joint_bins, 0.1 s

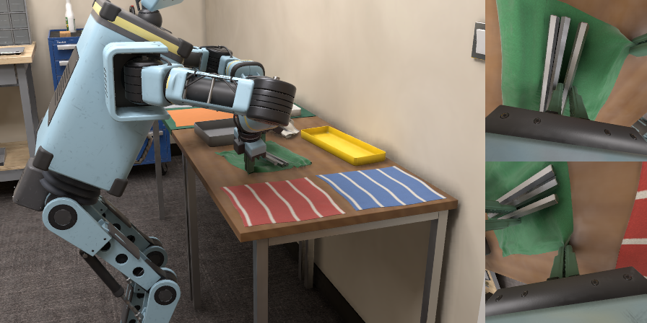R joints 117 49 -112 133 -113 52 -101, 374 -119 801, 10 36 -93, 19 -92 -34, 2. L joints 109 13 -95 99 -101 84 9, 441 -5 805, 0 0 -100, -98 -22 0, 14. Torso joints 378. Base. Camera -106 -1612 1381, 28 90 -34, 95 -30 -1

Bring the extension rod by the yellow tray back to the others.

128 128 128 128 128 128 128 0 127 128 127 128 127 128 128 17 128 128 128 128
